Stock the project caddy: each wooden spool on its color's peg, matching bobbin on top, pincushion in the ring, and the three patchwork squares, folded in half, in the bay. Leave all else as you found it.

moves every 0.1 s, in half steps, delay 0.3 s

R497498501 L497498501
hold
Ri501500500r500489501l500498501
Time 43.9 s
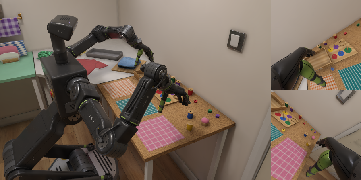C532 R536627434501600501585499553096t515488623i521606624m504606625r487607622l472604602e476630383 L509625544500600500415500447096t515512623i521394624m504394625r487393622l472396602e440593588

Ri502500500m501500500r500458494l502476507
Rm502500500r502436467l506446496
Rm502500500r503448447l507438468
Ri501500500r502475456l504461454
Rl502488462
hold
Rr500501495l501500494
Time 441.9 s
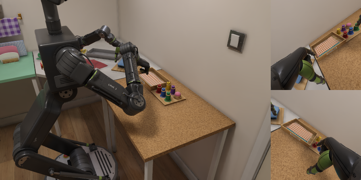C532 R503637526491599513585501553062t515494624i515600626m506544574r490540566l478539559e495633444 L475637585506599486406501466063t515506624i515400625m507456574r490460566l479461559e388621618

hold
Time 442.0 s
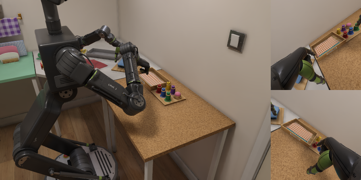C532 R503637526491599513585501553062t515494624i515600626m506544574r490540566l478539559e495633444 L475637585506599486406501466063t515506624i515400625m507456574r490460566l479461559e388621618

done
